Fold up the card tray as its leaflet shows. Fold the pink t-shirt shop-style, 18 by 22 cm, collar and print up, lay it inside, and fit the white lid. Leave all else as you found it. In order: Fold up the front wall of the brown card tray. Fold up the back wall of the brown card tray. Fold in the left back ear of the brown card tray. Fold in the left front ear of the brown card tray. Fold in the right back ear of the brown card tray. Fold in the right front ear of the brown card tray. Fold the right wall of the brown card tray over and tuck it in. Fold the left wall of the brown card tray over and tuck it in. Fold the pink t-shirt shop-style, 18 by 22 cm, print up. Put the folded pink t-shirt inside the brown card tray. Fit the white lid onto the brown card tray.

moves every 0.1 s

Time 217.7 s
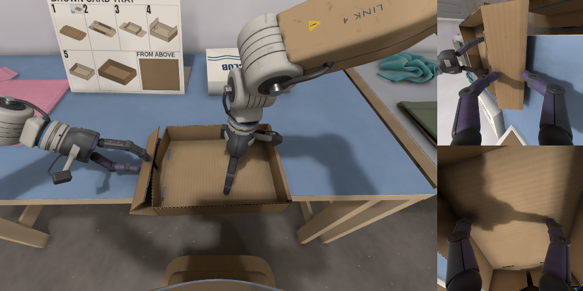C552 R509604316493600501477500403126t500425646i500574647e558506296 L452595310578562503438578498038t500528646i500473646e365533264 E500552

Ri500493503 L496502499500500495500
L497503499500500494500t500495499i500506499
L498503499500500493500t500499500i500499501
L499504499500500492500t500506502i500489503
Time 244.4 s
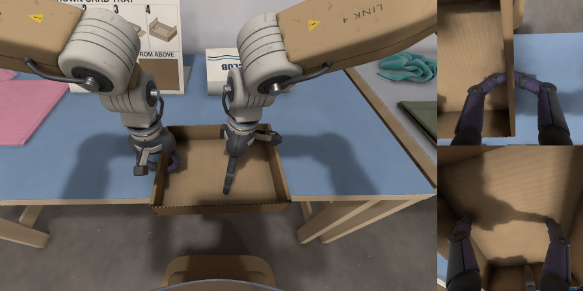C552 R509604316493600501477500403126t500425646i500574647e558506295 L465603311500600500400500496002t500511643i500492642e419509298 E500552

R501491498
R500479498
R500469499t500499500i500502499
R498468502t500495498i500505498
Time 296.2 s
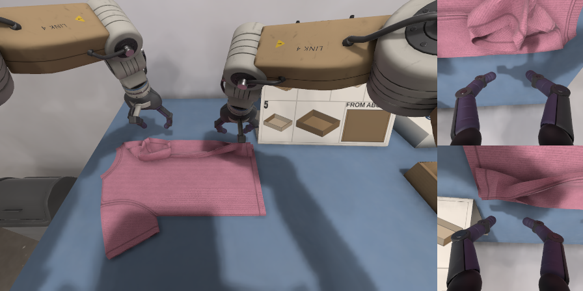C545 R512596361500590545400500499047t500467646i500530646e552517295 L450595366499597526400499499046t500533645i500470645e428518299 E500545

R502508495503500500500i500506501 L504509492t500488498i500516496
R503508494i500502501 L503508490499500500500t500502502i500496502
R503508495 L503508489t500501501i500495502
R503507495 L503507489499500500500
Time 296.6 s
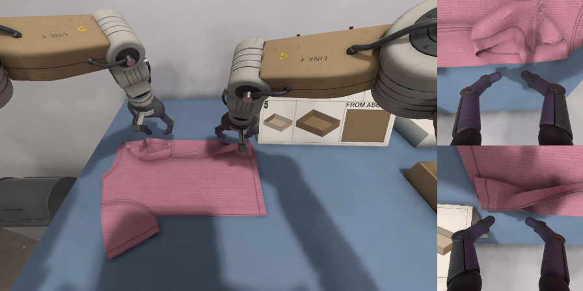C545 R513600359500588547400500499054t500464647i500535647e554518296 L452599363499597525400499499037t500529646i500475646e425520299 E500545

R502504491499500500500 L501503487498499500500
R502501488498500500500 L500500484497500500500
R502499487497500500500 L500498482497500500500e496495498
R501498488497500500500 L500497482497500500500
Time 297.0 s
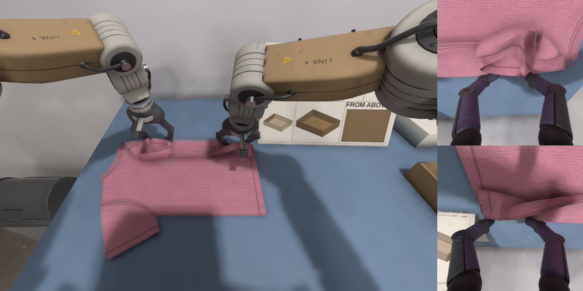C545 R514601355500589545400500499054t500464647i500535647e556518296 L452600357499598522400499499041t500530646i500471647e422518298 E500545

R501498488497500500500e499497499 L501496482496500500500
R501497488497500500500e499496499 L501496483496500500500
R501496489497500500500e500497499 L500495483496500500500
R501496489496500500500 L501495483495500500500
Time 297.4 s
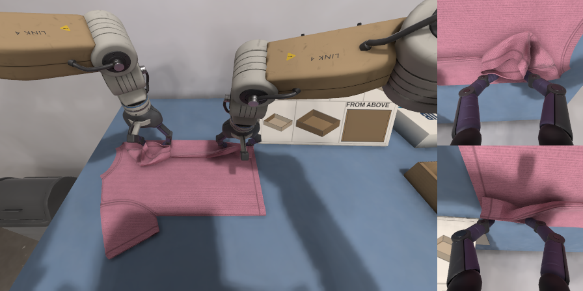C545 R514601351500591541400500499054t500464647i500535647e556516296 L452599350499599517400499499041t500530646i500471647e420516297 E500545

R501497489496500500500 L501495483495500500500
R501497489497500500500 L501495483496500500500e499492497
R500498489497500500500 L500497483496500500500e499492497
R500499489497500500500 L500498484495500500500
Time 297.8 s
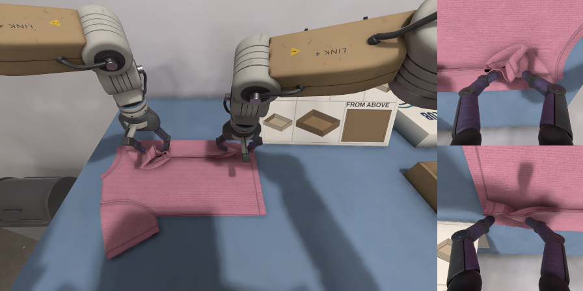C545 R513600346500593536400500499054t500464647i500535647e557515296 L452598343499599511400499499041t500530646i500471647e418513296 E500545

R501500489497500500500 L500499484495500500500
R501500490497500500500 L501499485496500500500
R501501490497500500500 L501501485496500500500e500498499
R501502490498500500500 L500503485496500500500e501497499
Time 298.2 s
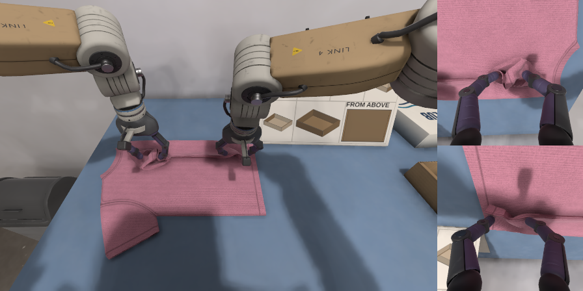C545 R513601342500595532400500499054t500464647i500535647e558514296 L452598337499600504400499499041t500530646i500471647e417512296 E500545

R501502490498500500500 L501504485497500500500e499498499
R501502491498500500500 L501503485497500500500
R501502491498500500500 L500504485
R501502492498500500500 L500504486
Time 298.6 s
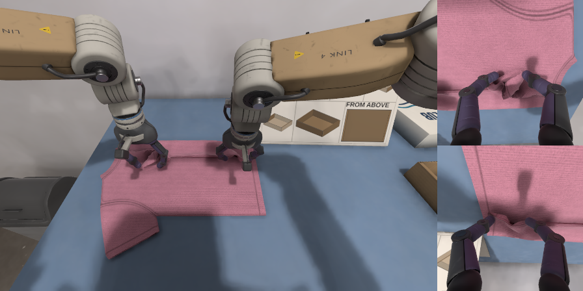C545 R514602339500596530400500499054t500464647i500535647e558515296 L452601331499600501400499499041t500530646i500471647e415512295 E500545

R501502492498500500500 L501504487
R501502493498500500500 L501504487
R501502494498500500500 L501503489
R501501495 L501502492
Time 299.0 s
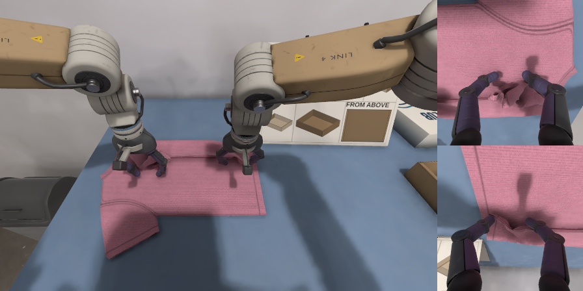C545 R514604336500596527400500499054t500464647i500535647e559515296 L452603326499600501400499499041t500530646i500471647e412513295 E500545

hold
hold
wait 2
R500499499
L500499499
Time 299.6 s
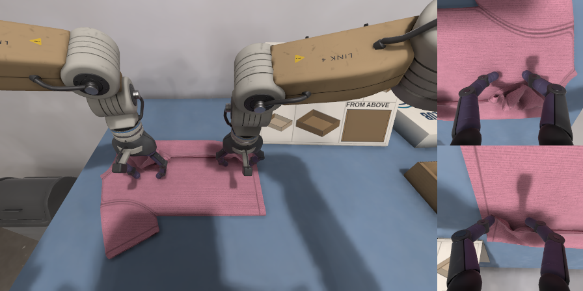C545 R514604336500596526400500499054t500464647i500535647e559516296 L452603325499600500400499499041t500530646i500471647e412513295 E500545

R500499499
hold
hold
R501498499
R501497499t500501500i500499500 L500498499t500499500
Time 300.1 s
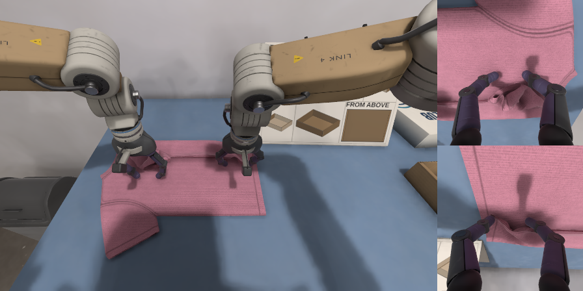C545 R513604336500596526400500499054t500464647i500535647e559516296 L452603325499600500400499499041t500530646i500471647e412513295 E500545

R502493499499498500500 L500496499
R503487498498497499500t500501499 L501493499i500501500
R504480496497496499500t500505499i500493499 L501490499
R504476495496494499500t500501500i500499500 L501487499499500499500
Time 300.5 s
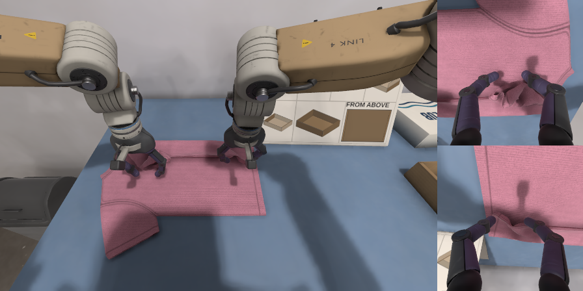C545 R514598335500597523400501494047t500467646i500532647e560513295 L452601325500600500400500499040t500529646i500472647e412512294 E500545

R505479493496490498500t500505500i500494499 L501486500t500496499i500506498
R506486491497488498500t500501500i500499500 L501488500500500500500t500499500i500501500
R506491489497486498500 L501489501t500497499i500505499
R506494488497485498500t500501500i500499500 L501489502t500501501i500499501
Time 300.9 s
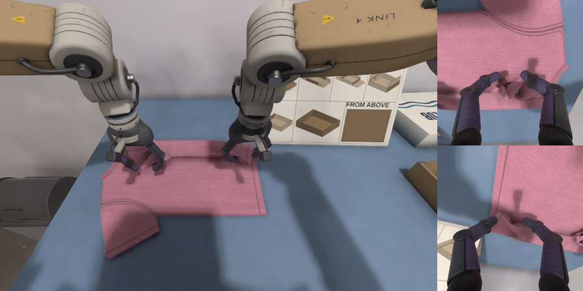C545 R517593331499598518403503475044t500469646i500530646e563508294 L452596326500600500400500499034t500526645i500476646e412509293 E500545

R505496487497484498500t500501500i500500501e506493497 L501490503t500497500i500504500
R505497487498484498500i500499500e505493497 L502492505499500500500t500501500i500500501
R506496486497484498500t500504499i500494499 L502493506498500500500t500499500i500499500e512496501
R506496486497484498500t500500501i500499500 L503494508498500500500e515496501
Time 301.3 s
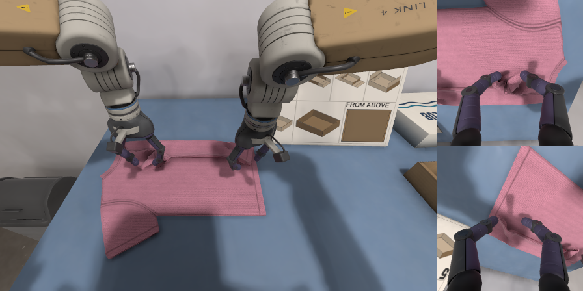C545 R519591326497599514412505452038t500472646i500527646e566504292 L453593329500600498400500499033t500526646i500476647e415507293 E500545

R506496486497484498500t500504500i500493499 L503495510498500500500i500499500e516498502
R505496487497485498500t500499500i500500501 L503497510i500501500
R505496488498485498500t500504499i500494499 L503497510499500500500i500501500
R505497487498484498500t500501500i500500501 L502498510498500500500
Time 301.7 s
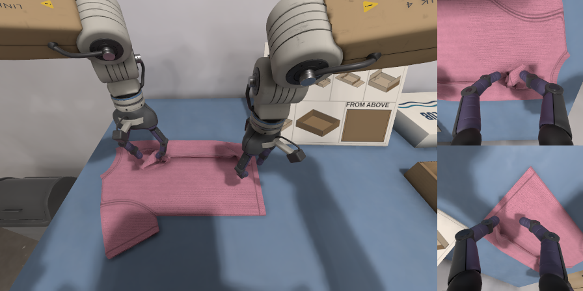C545 R521590321498599510426505433033t500473646i500523646e568502291 L454592334501600495400501499032t500525646i500476646e421507294 E500545

R505496486497484498500t500504500i500495499 L502497511498500500500t500499500
R505496486497484498500t500499500i500501500 L503497510498500500500t500499500
R505496487498484498500t500501500i500501500 L503498509498500501500t500496499i500506499
R505496487497484498500i500500501 L503498510t500501500i500501500
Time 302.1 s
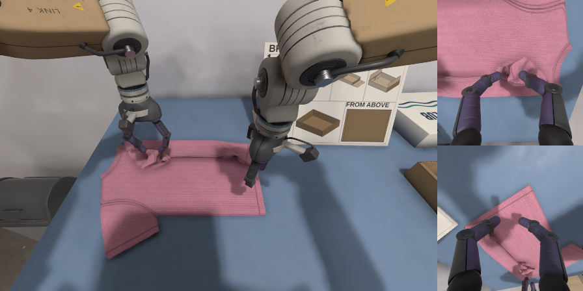C545 R523589315499600506445504417032t500475646i500523646e570500290 L455591339500600491400500499028t500523645i500478646e429509295 E500545

R505497487497485498500t500504499i500494499 L502499509499500500500t500497500i500505499
R504498488498485498500t500502500i500499500 L502501507t500501501i500498501
R502500490498484499500t500503499i500495498 L502503505499500500500
R501502491498484499500t500498501i500501501e499498499 L501504504
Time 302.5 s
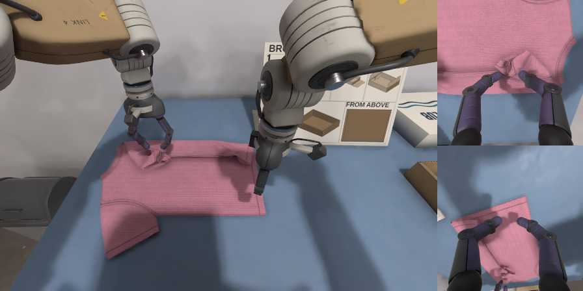C545 R524589310500600503466502406025t500478645i500519646e571498289 L456592342500599489400500499029t500524646i500478647e437512296 E500545

R501504491499484499500t500500501i500502501e498499499 L501506502i500499500
R501504492499484500500t500498501i500502501e499500500 L500508500
R500505492498484500500t500502500 L499510499
R500504493499485500500 L500510499
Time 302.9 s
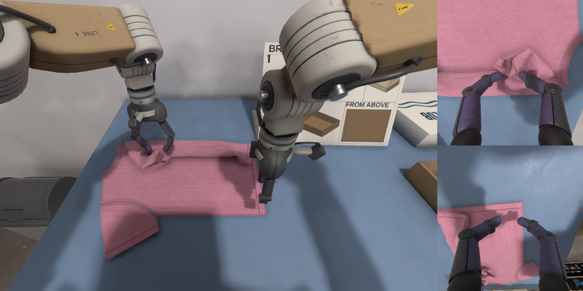C545 R524592307500600501489501401027t500477646i500521647e571498288 L456597343500599489400500499030t500524646i500477647e438515297 E500545

R500504493499487500500 L500509498
R500502495499491500500 L500505499
R500500497500496500500 L500502498
hold
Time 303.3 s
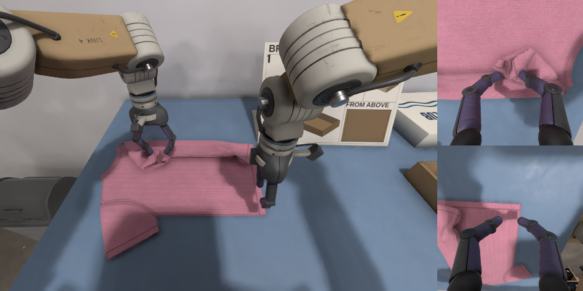C545 R524593306500600500501500400026t500478646i500521647e571498289 L456599343500599489400500499030t500524646i500477647e438517298 E500545

R500499498500500500500
hold
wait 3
L499499497
hold
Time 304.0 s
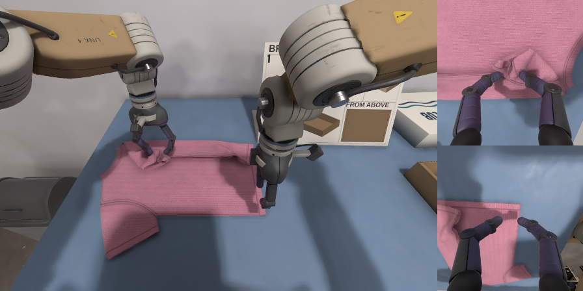C545 R524593306500600500501500400026t500478646i500521647e571498289 L456599343500599489400500499030t500524646i500477647e437517298 E500545

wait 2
Lt500499500i500501500
hold
L499500498t500494498i500509497
L499501498t500495500i500505500
L499501498t500490497i500514496
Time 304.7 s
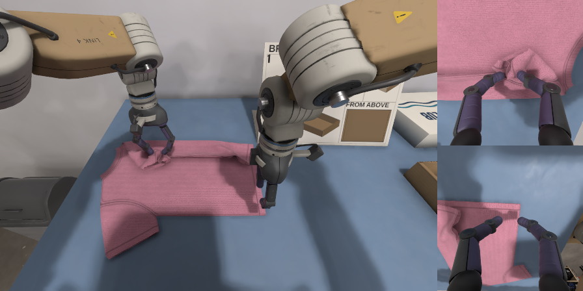C545 R524593306500600500501500400026t500478646i500521647e571498289 L456600343500599489400500499019t500519645i500483645e437517298 E500545

Lt500480492i500528487
Lt500501501i500499501
Lt500497500i500504500
Lt500489496i500513494
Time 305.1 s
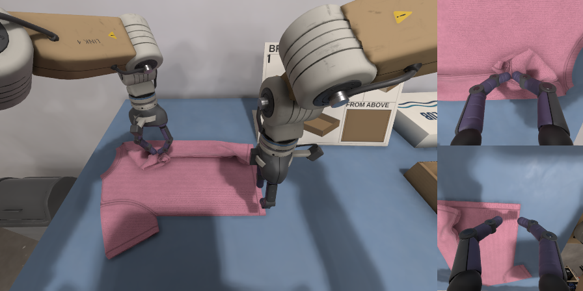C545 R524593306500600500501500400026t500478646i500521647e571498289 L456600343500599489400500499002t500512644i500493643e437517298 E500545

Lt500481491i500525486
Lt500479488i500528481
Lt500478487i500530479
Lt500476485i500532477
hold
Lt500476485
Li500533476
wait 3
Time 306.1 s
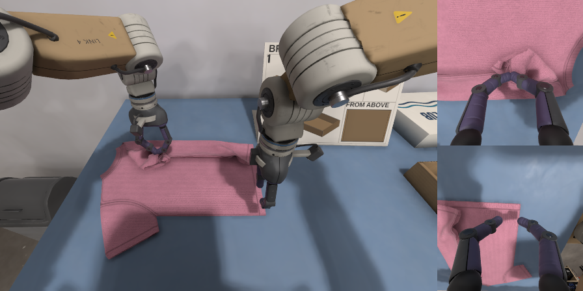C545 R524593306500600500501500400026t500478646i500521647e571498289 L456600343500599489400500499000t500507643i500497642e437517298 E500545

L499497497501500500500
L498494496503501500500
L497491495504502500500
L497489495504502500500
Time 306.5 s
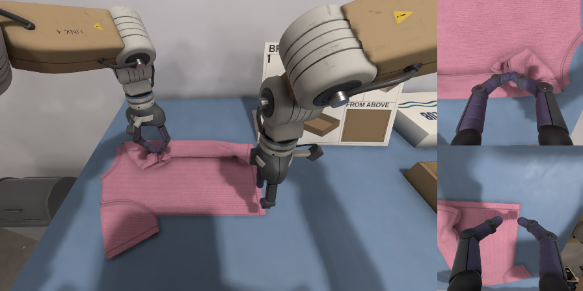C545 R524593306500600500501500400026t500478646i500521647e571498289 L455597342500600494400500501000t500507643i500497642e432514298 E500545

L496489495505502500500
L495490494507503500500
L495491492508504500500
L494493491509505500500
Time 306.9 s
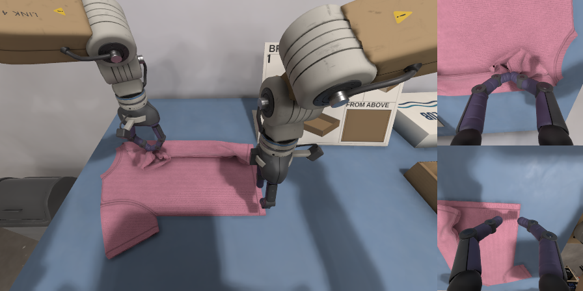C545 R524593306500600500501500400026t500478646i500521647e571498289 L453594341500600505400500506000t500507643i500497642e422509295 E500545

L493495491509505500500
L494498491510505501500
L494501491510504501500
L494503490511504501500
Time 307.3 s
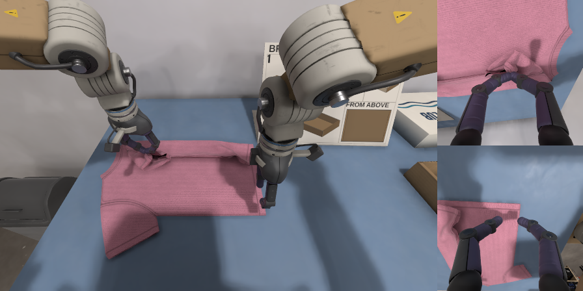C545 R524593306500600500501500400026t500478646i500521647e571498289 L450594338499598520401497512000t500507643i500497642e412507292 E500545

L494505489511505501500
L496505490511505501500
L496506490512504501500
L496506490511504501500
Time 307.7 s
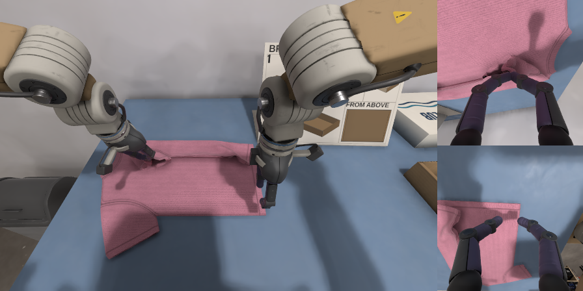C545 R524593306500600500501500400026t500478646i500521647e571498289 L448597334500593537402493518000t500507643i500497642e404507290 E500545

L497505491509503502500
L498503494507502501500
L499501497
L500500498501501500500
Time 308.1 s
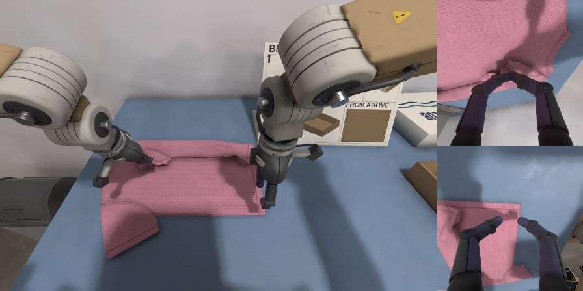C545 R524593306500600500501500400026t500478646i500521647e571498289 L447598333500590544403490520000t500507643i500497642e402508290 E500545

Lt500502503i500497504
R501499499
Lt500500502i500499503
Lt500496500i500502501
Lt500495500i500504501
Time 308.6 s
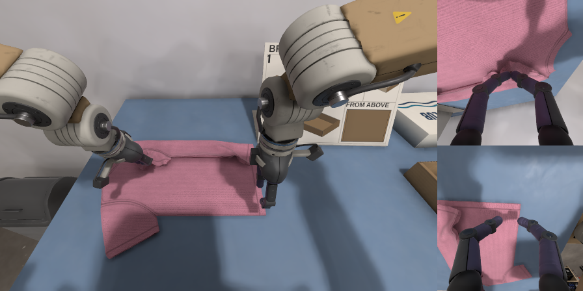C545 R524593306500600500501500400026t500478646i500521647e571498289 L447599333500590544403490521000t500508646i500494647e402509290 E500545

Lt500494500i500505500
Lt500493499i500506499
Lt500488495i500517492
Lt500476486i500534478
Lt500467476i500546462
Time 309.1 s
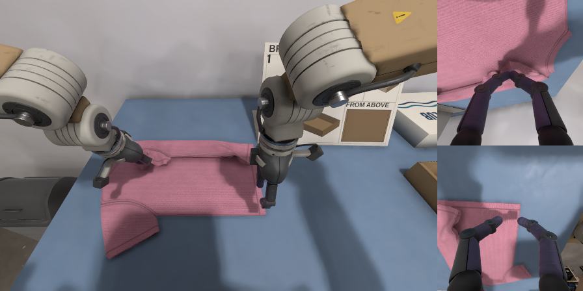C545 R524593306500600500501500400026t500478646i500521647e571498289 L447599333500590544403490521000t500504646i500495648e402509290 E500545

Lt500467476i500546461
Lt500468477
Lt500469478
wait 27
L500496498499501500500t500471480i500544465
L499493497498502501500t500482489i500530481
L498489496497502502500t500502498i500504495
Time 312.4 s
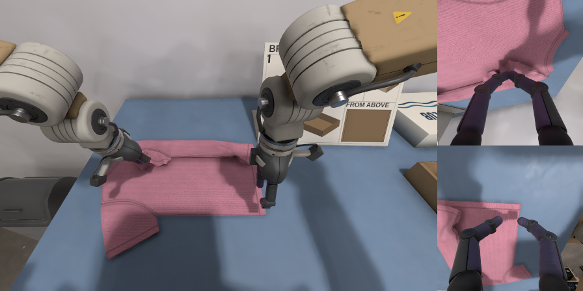C545 R524593306500600500501500400026t500478646i500521647e571498289 L446597332500591542403489523000t500505646i500495648e402508289 E500545

L498488495496503502500t500505500i500497499
L498488493495504502500t500510500i500490499
L497488491494504503500t500506500i500494500
L496490488491506503500t500507500i500492500
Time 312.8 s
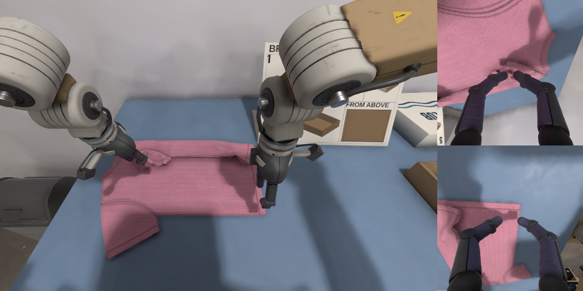C545 R524593306500600500501500400026t500478646i500521647e571498289 L445592329499594535405488530009t500514646i500488646e401505287 E500545

L497492486489508504500t500504500i500494500
L496493484487508504500
L496493483486508504500t500503500i500497500
L496493483487508504500t500502500
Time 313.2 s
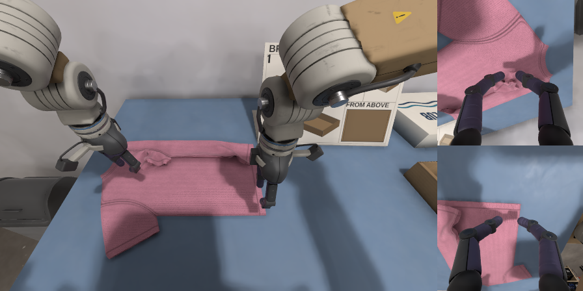C545 R524593306500600500501500400026t500478646i500521647e571498289 L443590322497599517410490543019t500518646i500482646e401502285 E500545

L497493483487508504500t500502500i500498500
L497494482486508504500
L496494482486509505500t500502500i500498500e514493502
L496494482487509505500e517490500
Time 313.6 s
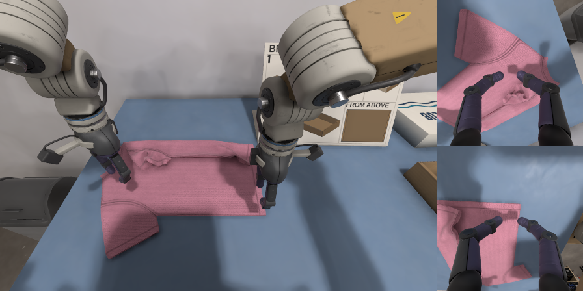C545 R524593306500600500501500400026t500478646i500521647e571498289 L441588314492600497418495556023t500520646i500481646e404500285 E500545

L497494484487508504500t500502500i500498500e518490500
L497495486489506503500t500501500e516493501
L498496490492504502500
L499497494496502502500
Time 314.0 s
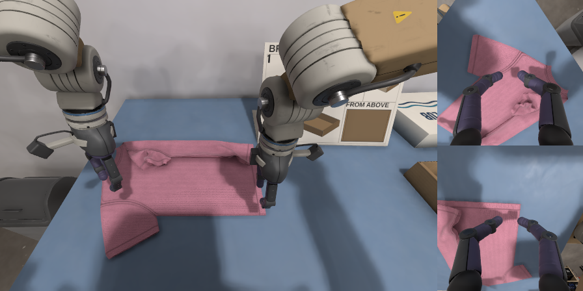C545 R524593306500600500501500400026t500478646i500521647e571498289 L439586309488598484422500563026t500522646i500479646e410496285 E500545

L500498498499501501500
hold
hold
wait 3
L501500499
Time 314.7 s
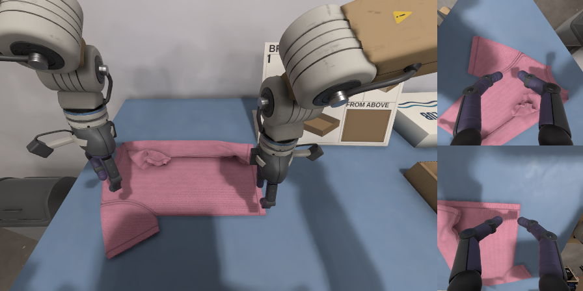C545 R524593306500600500501500400026t500478646i500521647e571498289 L439586309487598484423500564026t500522646i500479646e411496285 E500545

hold
hold
hold
L502499504500498500500
L504500510501495499500
